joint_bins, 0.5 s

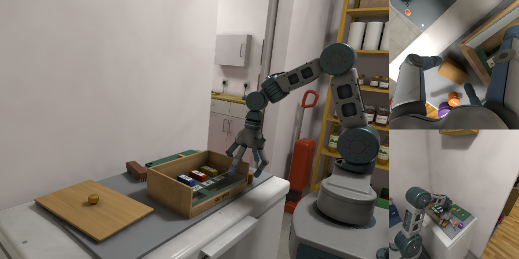R joints 92 -89 14 117 -8 47 6, 404 -148 59, 4 9 -99, 100 -6 4, 79, tips 0 -49 158, 124 0 138, 0 49 157, -124 0 138. Torso joints 573. Base. Camera 76 836 465, 48 -84 -25, -86 -50 6

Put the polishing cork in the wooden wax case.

128 128 130 129 128 125 128 87 128 132 128 128 128 128 128 125 127 128 128 128 128 128 128 128
